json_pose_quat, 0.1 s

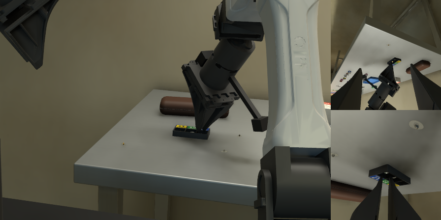R 538 -131 23, 43 45 -78, -72 69 0, 10. L 346 129 165, 34 -51 -79, 80 59 -4, 75. Camera -463 -260 332, 94 19 -27, 21 -98 5
{"right": {"position": [0.538, -0.131, 0.023], "rotation": [0.306, -0.370, 0.868, 0.130], "gripper": 0.010}, "left": {"position": [0.346, 0.129, 0.165], "rotation": [0.280, 0.421, 0.847, -0.163], "gripper": 0.075}}

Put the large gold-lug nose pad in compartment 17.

{"right": {"position": [0.539, -0.131, 0.027], "rotation": [0.305, -0.369, 0.868, 0.130]}, "left": {"position": [0.346, 0.129, 0.164]}}
